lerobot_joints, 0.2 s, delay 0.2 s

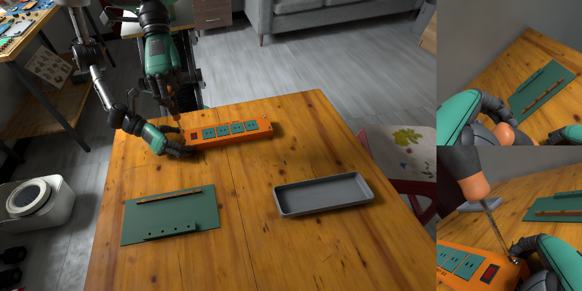R joints 14 13 -26 86 69 -42 4, 468 48 704, -20 81 -55, 97 24 0, 68, tips 15 7 124, 24 91 125, 6 89 125, -10 43 56, -22 42 51. L joints 119 31 -117 117 57 -68 94, 494 42 899, 2 4 -100, -100 4 -2, 24, tips 14 -27 124, 23 -66 125, 6 -67 126, -10 -43 56, -21 -38 54. Torso joints 218. Base. Camera 961 143 1237, -64 0 -77, 13 99 -10
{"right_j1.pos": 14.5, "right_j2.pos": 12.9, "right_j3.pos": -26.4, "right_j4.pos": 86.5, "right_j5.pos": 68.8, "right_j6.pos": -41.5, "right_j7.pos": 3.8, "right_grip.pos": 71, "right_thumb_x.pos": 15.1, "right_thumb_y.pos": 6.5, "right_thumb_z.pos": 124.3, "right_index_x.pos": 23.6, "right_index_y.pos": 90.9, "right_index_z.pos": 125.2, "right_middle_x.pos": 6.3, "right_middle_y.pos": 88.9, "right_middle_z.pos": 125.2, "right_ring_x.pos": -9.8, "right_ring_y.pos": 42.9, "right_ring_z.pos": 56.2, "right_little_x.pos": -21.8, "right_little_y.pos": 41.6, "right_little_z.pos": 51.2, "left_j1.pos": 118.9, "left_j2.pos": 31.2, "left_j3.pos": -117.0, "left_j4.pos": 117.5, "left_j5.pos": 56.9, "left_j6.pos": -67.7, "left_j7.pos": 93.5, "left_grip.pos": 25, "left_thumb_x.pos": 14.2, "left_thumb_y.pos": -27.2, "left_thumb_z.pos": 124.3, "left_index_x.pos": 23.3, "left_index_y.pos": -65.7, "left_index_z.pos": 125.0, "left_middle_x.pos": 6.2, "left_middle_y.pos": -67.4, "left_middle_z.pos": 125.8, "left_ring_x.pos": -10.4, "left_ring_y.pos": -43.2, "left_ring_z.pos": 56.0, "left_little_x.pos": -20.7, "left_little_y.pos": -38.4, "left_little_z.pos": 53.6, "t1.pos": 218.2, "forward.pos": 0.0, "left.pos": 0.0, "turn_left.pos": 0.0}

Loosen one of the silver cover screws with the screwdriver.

{"right_j1.pos": 14.7, "right_j2.pos": 13.0, "right_j3.pos": -26.4, "right_j4.pos": 86.7, "right_j5.pos": 68.8, "right_j6.pos": -41.9, "right_j7.pos": 3.9, "right_grip.pos": 56, "right_thumb_x.pos": 16.0, "right_thumb_y.pos": 36.3, "right_thumb_z.pos": 120.4, "right_index_x.pos": 22.9, "right_index_y.pos": 74.6, "right_index_z.pos": 125.1, "right_middle_x.pos": 5.9, "right_middle_y.pos": 72.7, "right_middle_z.pos": 123.0, "right_ring_x.pos": -10.1, "right_ring_y.pos": 42.4, "right_ring_z.pos": 56.0, "right_little_x.pos": -21.3, "right_little_y.pos": 41.1, "right_little_z.pos": 51.5, "left_j1.pos": 122.0, "left_j2.pos": 42.3, "left_j3.pos": -122.3, "left_j4.pos": 115.7, "left_j5.pos": 73.5, "left_j6.pos": -34.9, "left_j7.pos": 37.4, "left_grip.pos": 10, "left_thumb_x.pos": 16.9, "left_thumb_y.pos": -54.4, "left_thumb_z.pos": 115.1, "left_index_x.pos": 21.6, "left_index_y.pos": -53.6, "left_index_z.pos": 120.9, "left_middle_x.pos": 5.7, "left_middle_y.pos": -52.2, "left_middle_z.pos": 119.9, "left_ring_x.pos": -10.6, "left_ring_y.pos": -43.4, "left_ring_z.pos": 55.5, "left_little_x.pos": -19.8, "left_little_y.pos": -38.4, "left_little_z.pos": 54.0, "t1.pos": 216.9, "forward.pos": -0.1, "left.pos": -0.1, "turn_left.pos": 0.0}
